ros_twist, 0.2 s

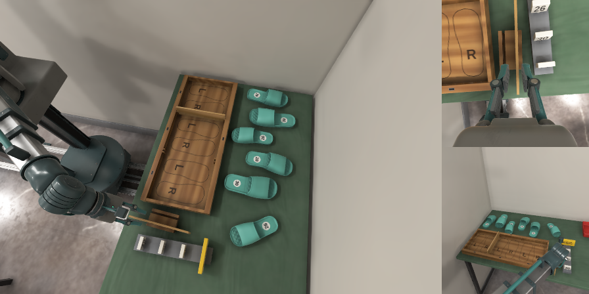R 680 -305 99, 53 -3 -85, -6 -100 0, 22. Base. Camera 952 -342 810, -8 41 -91, 98 19 0

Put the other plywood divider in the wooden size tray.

twist: {linear: {x: 0.000, y: -0.003, z: -0.001}, angular: {x: 0.00, y: 0.00, z: 0.00}}
gripper: {position: 0.022}
cmd_vel: {linear: {x: 0.000, y: 0.000}, angular: {z: 0.00}}
